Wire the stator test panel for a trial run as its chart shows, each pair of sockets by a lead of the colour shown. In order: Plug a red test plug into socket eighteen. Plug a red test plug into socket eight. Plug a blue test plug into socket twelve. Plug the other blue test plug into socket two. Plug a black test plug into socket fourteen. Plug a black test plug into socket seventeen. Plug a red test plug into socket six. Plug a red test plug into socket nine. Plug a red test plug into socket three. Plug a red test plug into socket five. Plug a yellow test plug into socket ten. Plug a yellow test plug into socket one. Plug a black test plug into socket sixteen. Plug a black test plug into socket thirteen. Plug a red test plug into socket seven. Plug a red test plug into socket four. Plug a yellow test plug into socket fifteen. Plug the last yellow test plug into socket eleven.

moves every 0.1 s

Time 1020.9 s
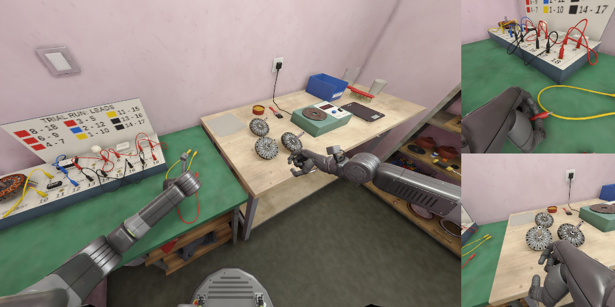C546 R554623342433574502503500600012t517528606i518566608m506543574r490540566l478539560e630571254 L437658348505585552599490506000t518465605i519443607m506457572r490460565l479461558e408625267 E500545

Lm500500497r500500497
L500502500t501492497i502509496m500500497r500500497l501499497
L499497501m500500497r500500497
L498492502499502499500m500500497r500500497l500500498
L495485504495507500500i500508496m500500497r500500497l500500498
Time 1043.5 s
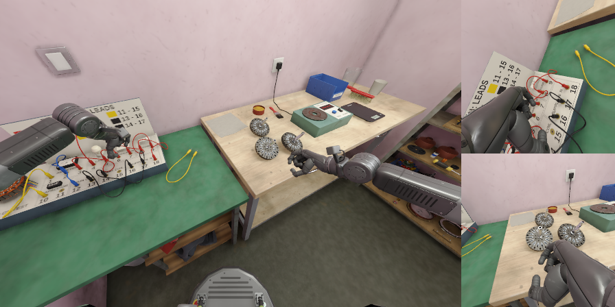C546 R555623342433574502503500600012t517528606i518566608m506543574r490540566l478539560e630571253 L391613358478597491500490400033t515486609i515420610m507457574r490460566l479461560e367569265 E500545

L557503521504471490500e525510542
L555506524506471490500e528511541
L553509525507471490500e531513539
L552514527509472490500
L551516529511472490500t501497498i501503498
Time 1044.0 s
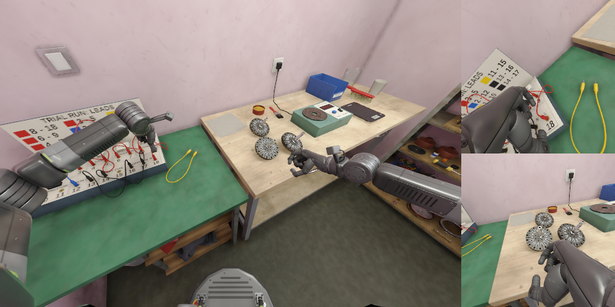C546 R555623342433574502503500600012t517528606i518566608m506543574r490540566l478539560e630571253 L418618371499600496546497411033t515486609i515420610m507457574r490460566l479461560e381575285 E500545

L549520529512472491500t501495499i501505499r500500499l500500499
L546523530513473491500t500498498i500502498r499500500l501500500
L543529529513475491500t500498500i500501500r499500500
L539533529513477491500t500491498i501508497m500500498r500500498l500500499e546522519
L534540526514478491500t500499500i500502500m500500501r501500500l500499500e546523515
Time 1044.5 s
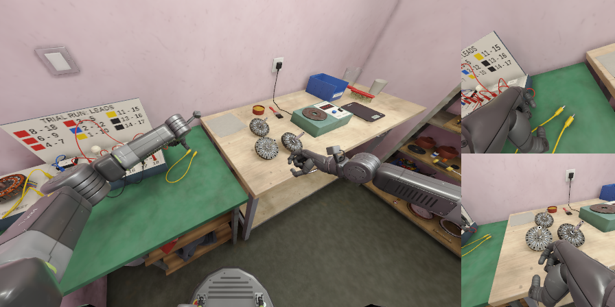C546 R554623342433574502503500600012t517528606i518566608m506543574r490540566l478539560e630571253 L441632386511597519579503439021t516478606i517428607m507457573r490460565l479461559e404587298 E500545

L528544523514479491500t501497499i501505500l500500501e545524510
L520545515515479492500t501499500i500503501r500500501l500500501e539525503
L511539509515479494500i501505500
L505531504514481495500t500498500i500505500
L501521501511485496500t500497500
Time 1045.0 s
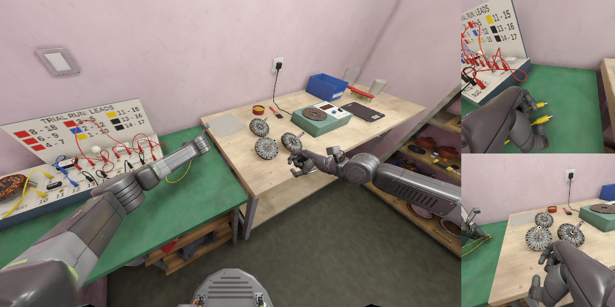C546 R554623342433574502504500600012t517528606i518566608m506543574r490540566l478539560e629571253 L448651394511589545595504470016t517476606i517433607m507457575r490460566l479461560e422598300 E500545

L499511499507491498500t500497500
L499505499t501497500
Lt501496498i501505498m500500498r500500499l500500499
Lt501491497i502510496m500500497r500500497l501500497
L499499499t499500500i500501500m499500500r500500501l501500500
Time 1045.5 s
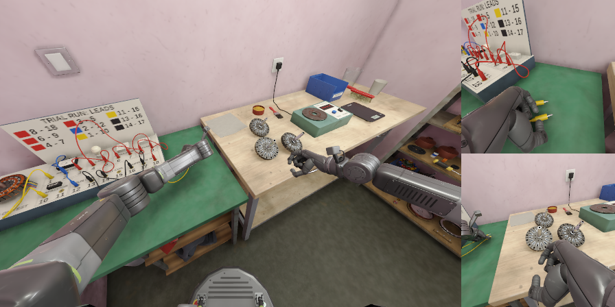C546 R554623342433574502503500600012t517528606i518566608m506543574r490540566l478539560e629571253 L448653394509586549597504476004t518468604i519441605m507457572r490460564l479461558e425600299 E500545

Lt500502502i499495502r500500501l500500501
Lm500500502r500500502
hold
hold
L498499499
hold
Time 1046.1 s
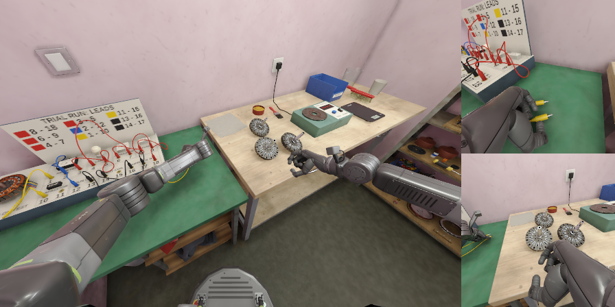C546 R554623342433574502503500600012t517528606i518566608m506543574r490540566l478539560e629571253 L448653394509586549597504475011t518472607i517434608m506457574r490460566l478461560e425600299 E500545

L498499499
hold
hold
hold
L500505499500504499500
L500510499500508499500
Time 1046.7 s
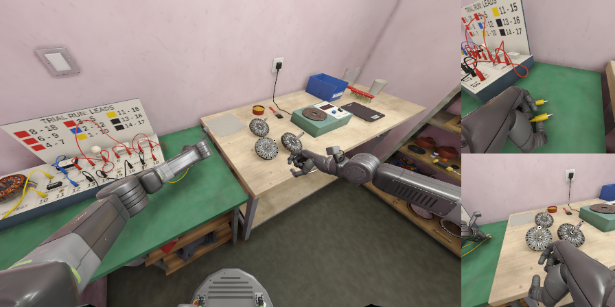C546 R554623342433574502503500600012t517528606i518566608m506543574r490540566l478539560e629571253 L448655394511587549596503472011t518472607i517434608m506457574r490460566l478461560e424600299 E500545

L499511499500507500500
L499508499500504500500t500497500i500503500
L499505499t500495500i501505500
L500502499
L499501499i501505500
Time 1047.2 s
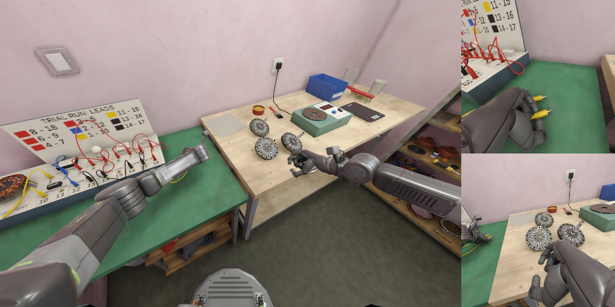C546 R554623342433574502503500600012t517528606i518566608m506543574r490540566l478539560e629571253 L449658394514587548594503467005t518467606i518439608m506457574r490460566l478461560e423602298 E500545

Li500505500
L498502499t499499500i500505500
Lt499498500i500505500
Lt499501500i500501500
Lt500497499i501503498m500500499r500500499l501500499
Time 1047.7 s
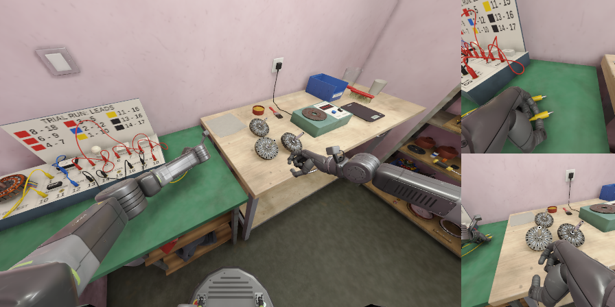C546 R554623342433574502503500600012t517528606i518566608m506543574r490540566l478539560e629571253 L449658394514586548594503467002t518467606i518443608m506457574r490460566l478461560e423602298 E500545

Lt500494497i501506496m500500497r500500497l501500497
L499502499t500491496i501508495
Lm500500497r500500497l501500497
L498499499t500491497i502508496m500500497r500500497l501500497
L498495498m500500497r500500497
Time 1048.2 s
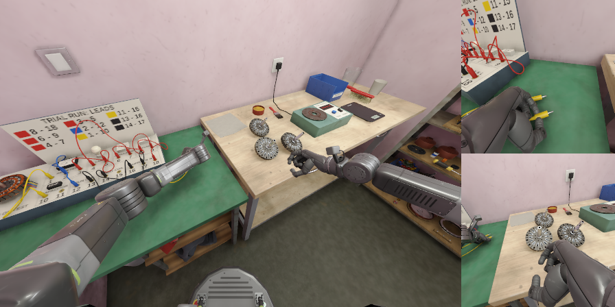C546 R554623342433574502503500600012t517528606i518566608m506543574r490540566l478539560e629571253 L449658394514587548594503467000t518465606i519444607m507457570r490460561l479461555e423602298 E500545

L499489497m500500497r500500497l500500498
L500483495t500493496i500508496m500500497r500500497l500500498
L501478490498503501500t500496498i499505498m500500497l500499498e485493501
L501473482494507502500t500497498i500504498m500500497r500499498e476490499
L502470470490513504500l500499499e468488496
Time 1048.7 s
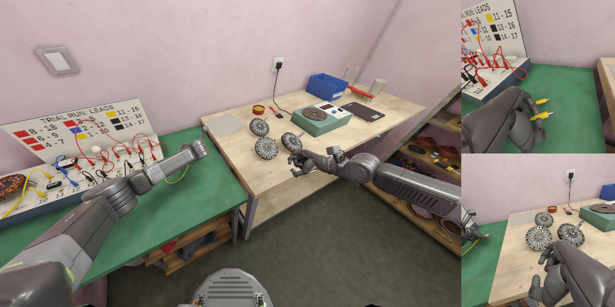C546 R554623342433574502503500600012t517528606i518566608m506543574r490540566l478539560e629571253 L449649388515589543592503462000t518466606i519444608m507457565r491460558l479460552e417599297 E500545

L502467458487518506500t501495498i501505497m500499498l500499499e463487492
L502469449485520508500t501494497i501506497r499499499e462486489
L501473444485521509500i501507496l500499499e465486489
L498478442486521510500t501492496i502508496m500499499r499499499e467485488
L494481441486521511500t501491496r500498499e468485486
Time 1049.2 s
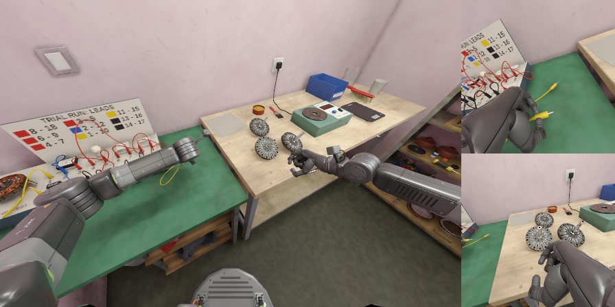C546 R554623342433574502503500600012t517528606i518566608m506543574r490540566l478539560e630571253 L449636362511598517574504432001t518466606i519444608m507455563r490459556l478458551e399593292 E500545

L488484442487521512500e468485484
L481487442488521513500t501490496i501510495e466484480
L473489445489521513500
L466491448490521514500
L459494452490521515500
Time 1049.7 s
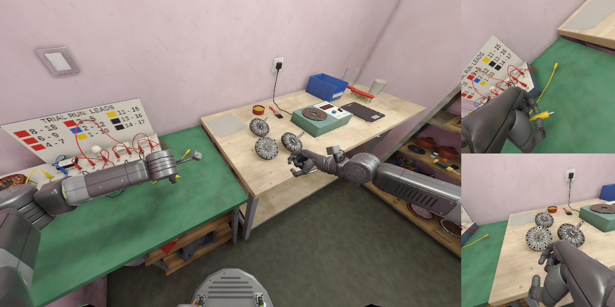C546 R554623342433574502503500600012t517528606i518566608m506543574r490540566l478539560e630571253 L437630335490600499544503410001t518465607i519445608m507455563r490457556l478458551e382585282 E500545

L455495457492521516500
L452496461493521516500
L450496465495520516500t501493496i501507496
L447496468496520516500t501496498i500504497
L445496471497520517500
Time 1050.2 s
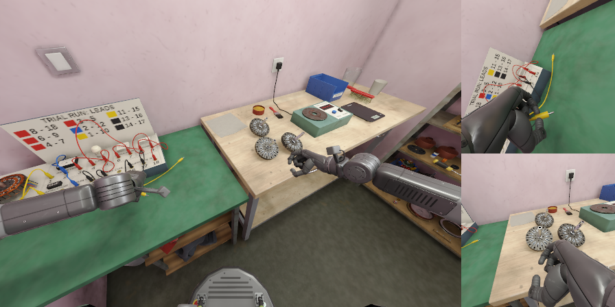C546 R555623342433574502503500600012t517528606i518566608m506543574r490540566l478539560e630571253 L411628318462593498510502401001t518466607i519444608m507455563r490457556l478458551e365573258 E500545

L444497475498520517500t501495498
L443496481500521517500
L444496494501521516500t501494497i501506497
L446495511502521516500t501493496i501507496
L455496530504520516500t501492496
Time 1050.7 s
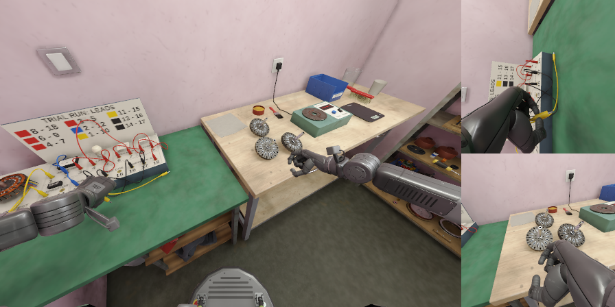C546 R555623342433574502503500600012t517528606i518566608m506543574r490540566l478539560e630571254 L383626316440578517474501403001t519465606i519444608m507455563r490457556l478458551e359557231 E500545

L468497546505520516500t501491496i502508496
L480498557506521516500t501490495i502509495
L488498561507521515500
L490499559509521514500
L490501554510521514500
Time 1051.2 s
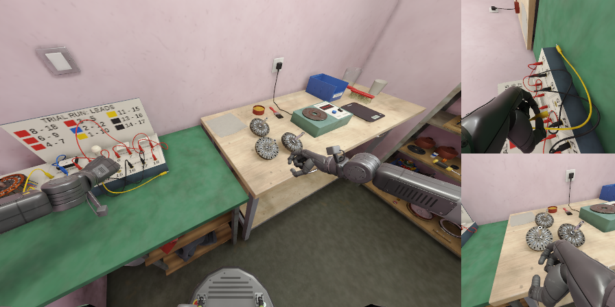C546 R555623342433574502503500600012t517528606i518566608m506543574r490540566l478539560e630571253 L373625344433557548442500418001t519465606i519444608m507455563r490457556l478458551e359561237 E500545

L489505545510519512500
L489511532510517510500
L492514519507512506500
L497514509e502507509
L500509504501502501500t501492496i501508495
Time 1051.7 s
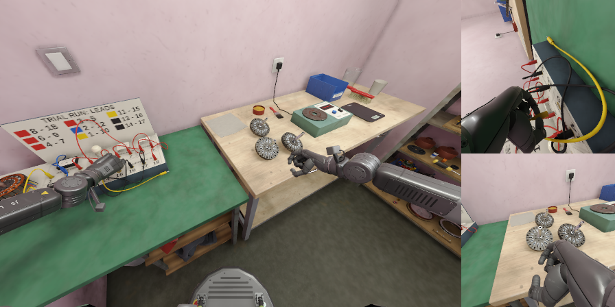C546 R555623342433574502503500600012t517528606i518566608m506543574r490540566l478539560e630571254 L370630356439543566427500432001t519465606i519444608m507455563r490457556l478458551e361568244 E500545

L501504501t499495498i500506497
L500502500i500505498
hold
Lm500500501
hold
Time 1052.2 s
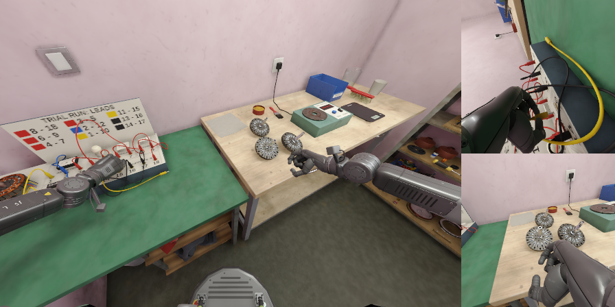C546 R555623342433574502503500600012t517528606i518566608m506543574r490540566l478539560e630571254 L369631356439542567426500432001t517465607i518444609m507455563r490457556l478458551e361568245 E500545

hold
hold
L501499500
L502499500
L502499501
hold
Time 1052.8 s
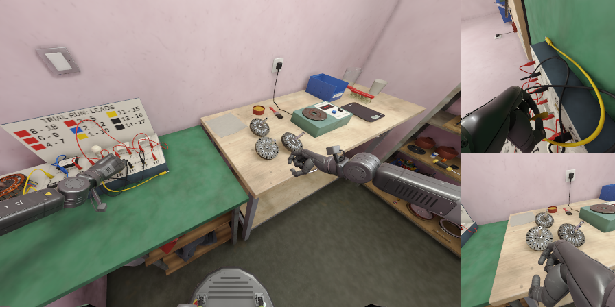C546 R555623342433574502503500600012t517528606i518566608m506543574r490540566l478539560e630571254 L370631357439542567426500432001t517465607i518444609m507455564r490457556l478458551e361568245 E500545

hold
hold
L503502500501500495500
L504505501502500490500
L504508501502500491500
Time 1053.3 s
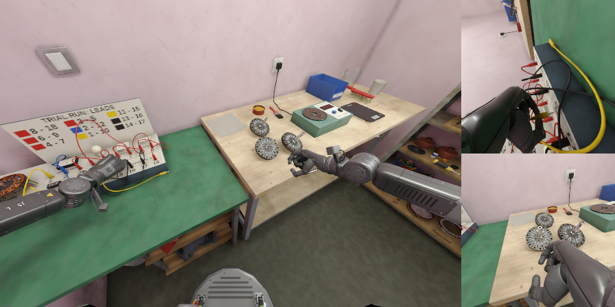C546 R555623342433574502503500600012t517528606i518566608m506543574r490540566l478539560e630571254 L371633357442546567427507432001t517465607i518444609m507455564r490457556l478458551e361569245 E500545

L502508501
L501506500
L500504499i501506497
Lt502494497i502507496
Lt502493497i502508496m500500499
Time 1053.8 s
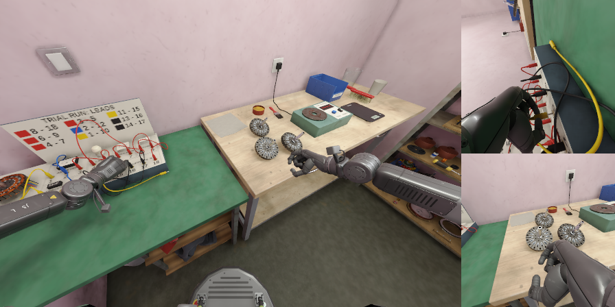C546 R555623342433574502503500600012t517528606i518566608m506543574r490540566l478539560e630571254 L371634357443546568427509433001t516465606i519444608m507455564r490457556l478458551e361570246 E500545

L499503500t502492496i502509495
Lt502491496
Lt502490495i501510494
L500501500
L500497500
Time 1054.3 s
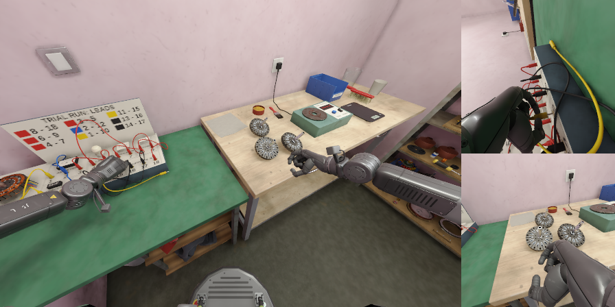C546 R555623342433574502503500600012t517528606i518566608m506543574r490540566l478539560e630571254 L371634357443547568427509433001t516465606i520444609m507455563r490457556l478458551e361570246 E500545

L499494500
L499492500t502491496i500509495
L500493500t502494498i500506497
L501495500t501495498
hold
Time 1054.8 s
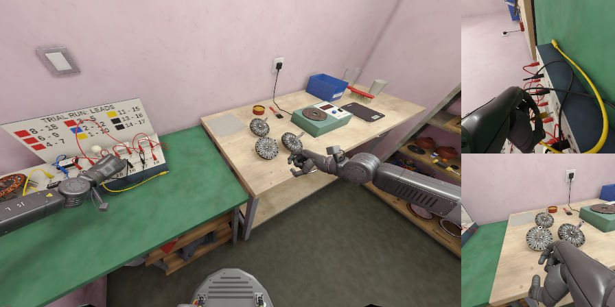C546 R555623342433574502503500600012t517528606i518566608m506543574r490540566l478539560e630571254 L371632357443547568427509432001t517465607i519444609m507455563r490457556l478458551e361569245 E500545

Lm500500501
hold
hold
L500501499498500501500
L500503499496500503500
L501506499
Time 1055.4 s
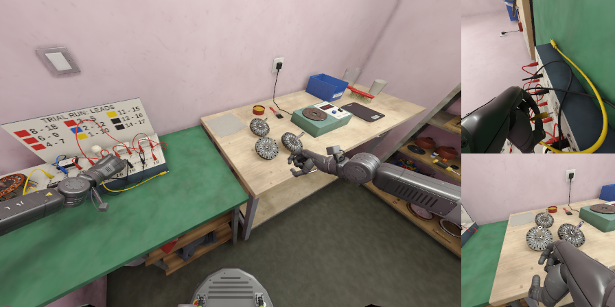C546 R555623342433574502503500600012t517528606i518566608m506543574r490540566l478539560e630571254 L371632357442547567427506432001t517465607i519444609m507455564r490457556l478458551e361569245 E500545

L501508499498500501500
L500506499
L500503500
hold
hold
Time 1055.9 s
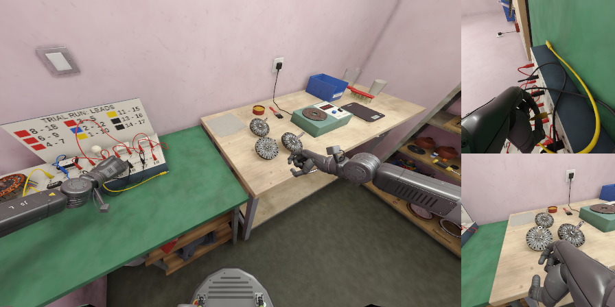C546 R555623342433574502503500600012t517528606i518566608m506543574r490540566l478539560e630571254 L371635357442548566427504432001t516465607i519444609m507455564r490457556l478458551e361570246 E500545

hold
L500502500t502492496i501508495m500501501r500500501l500500501
L500504500t502487493i502512492
L500507499t503482490i504517489
L499510499t503480488i504519487m500499499
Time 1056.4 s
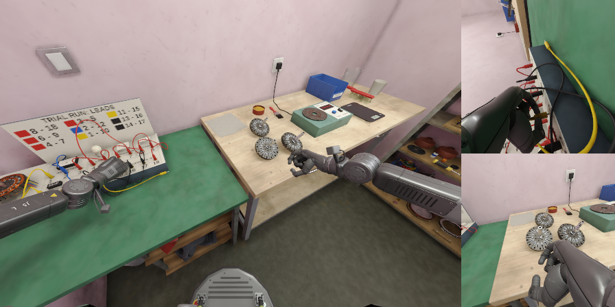C546 R555623342433574502503500600012t517528606i518566608m506543574r490540566l478539560e630571254 L371636357442548566427504432000t516465606i519444609m507456564r490457557l478458552e361571247 E500545

L498512498t504478486i504521484r500500499l500500499
L498515498t505476484i506523482
L498517498t505475483i506524481m500500499
L498519497
L497522497
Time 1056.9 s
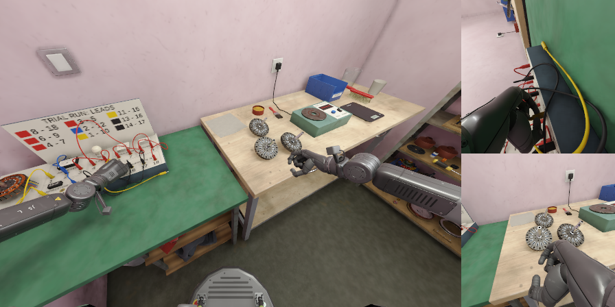C546 R554623342433574503503500600012t517528606i518566608m506543574r490540566l478539560e629571255 L369639357442546567427505432000t513463605i518443609m507455563r490458556l478458551e361573248 E500545

L496523497
hold
L497520498
hold
hold
L500506500
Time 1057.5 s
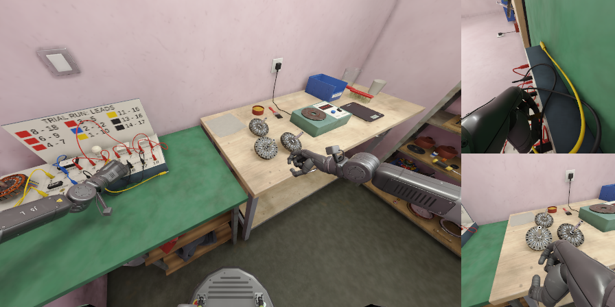C546 R554623343433574503503500600012t517528606i518566608m506543574r490540566l478539560e629571255 L369640357442546567427506432000t511462604i518443609m507455563r490458556l478458551e361574248 E500545

L502496502t510478486i506526480
L502494503t509484490i505519485m500501503r500500502l501500501
Lt506496498i501505494m500502507r500501504l501501503
Lt504505501i499495498m500501507r500501506l501502507
Lt504506502i499493499r500501504l500502504
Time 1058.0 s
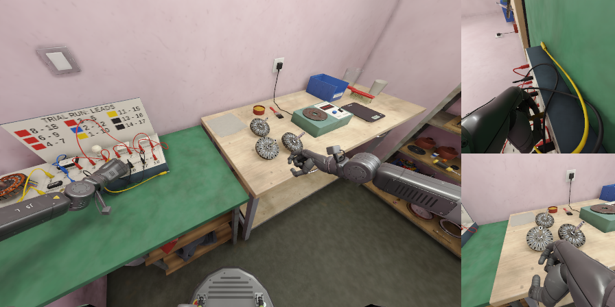C546 R555622342433574502503500600012t517528606i518566608m506543574r490540566l478539560e630571254 L371639356442548566426504433000t516465605i518443608m507457569r490459560l479460554e362572247 E500545

Lt503506502i499492500m500500502
Lt501503500m500500502r500500502l500500502
Li499493501m500500502
L502498502t499502500i499492501m500500502r500500502
L505495499i499491500m500500502r500500502l500500502
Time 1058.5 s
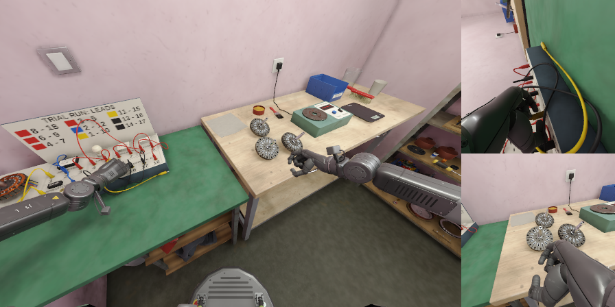C546 R555622342433574502503500600012t517528606i518566608m506543574r490540566l478539560e630571254 L371639356442548566426504433009t518470606i518437607m507457572r490459564l478461558e362572247 E500545

L509491495500498500500t500502500i499491500m500500502
L512483490497494497500t499505500i498489500r500501501l501500501
L513476485494489494500t500504500r500501501
L514468482491485491500t499507500i499491500
L515464479489483489500t499504500i499495500
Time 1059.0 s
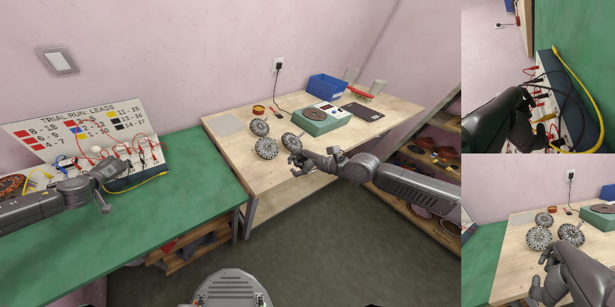C546 R555623342433574502503500600012t517528606i518566608m506543574r490540566l478539560e630571253 L375630350438556555436504423021t517476607i516424607m507457574r490460566l479461560e360566242 E500545

L521462480489481486500t499507500i499492500
L530463482489479483500t500504500i499495500
L542470488490478482500t499507503i498490503
L549483494491477481500t499504502i499499502e508509537
L553497502492477481500t499506506i500500506e512512548
